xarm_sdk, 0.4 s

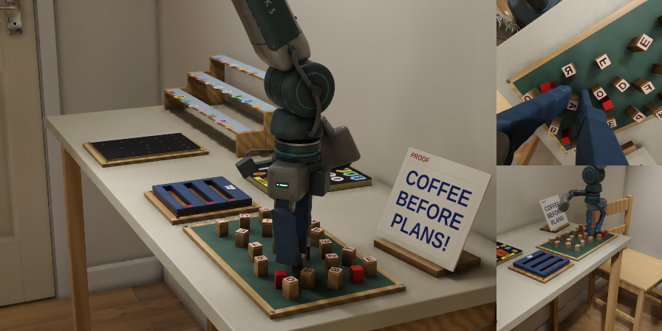R 567 -175 26, -1 0 -100, 91 42 0, 15. Camera -233 -922 502, 66 69 -30, 73 -69 0
arm.set_servo_cartesian([566.7, -174.7, 26.4, -179.8, -0.4, 114.8])
arm.set_gripper_position(140)

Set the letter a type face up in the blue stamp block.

arm.set_servo_cartesian([570.4, -153.1, 63.6, -179.9, -0.3, 112.0])
arm.set_gripper_position(112)
